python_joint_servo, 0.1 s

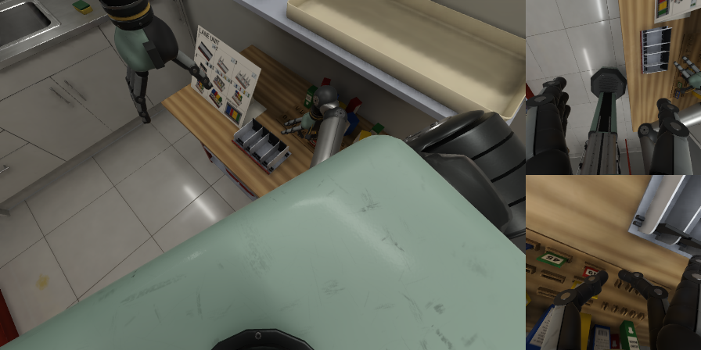R joints 13 -4 50 94 -43 -101 -48, 440 -457 97, 6 4 -100, 76 65 7, 14, tips 0 -17 145, 23 102 130, 0 15 147, -23 103 129. L joints 130 3 -110 92 -71 39 -91, 485 -39 503, 0 0 -100, 0 -100 0, 126, tips 0 76 145, 23 -74 147, 0 -74 147, -23 -74 147. Torso joints 917. Base. Head -31 66. Camera 106 -32 820, 35 -21 -91, -52 -86 0
right.servo_j([0.222, -0.061, 0.881, 1.635, -0.742, -1.771, -0.841])
right.gripper.move(0.014)
right.move_thumb(0.000, -0.017, 0.145)
right.move_index(0.023, 0.102, 0.130)
right.move_middle(0.000, 0.015, 0.147)
right.move_ring(-0.023, 0.103, 0.129)
left.servo_j([2.274, 0.052, -1.919, 1.612, -1.234, 0.688, -1.588])
left.gripper.move(0.126)
left.move_thumb(0.000, 0.076, 0.145)
left.move_index(0.023, -0.074, 0.147)
left.move_middle(0.000, -0.074, 0.147)
left.move_ring(-0.023, -0.074, 0.147)
torso.move(0.917)
base.move(0.000, 0.000, 0.000)
head.move(-0.543, 1.151)

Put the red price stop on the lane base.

right.servo_j([0.272, -0.031, 0.956, 1.563, -0.856, -1.798, -1.084])
right.move_middle(0.000, 0.015, 0.146)
right.move_ring(-0.023, 0.102, 0.130)
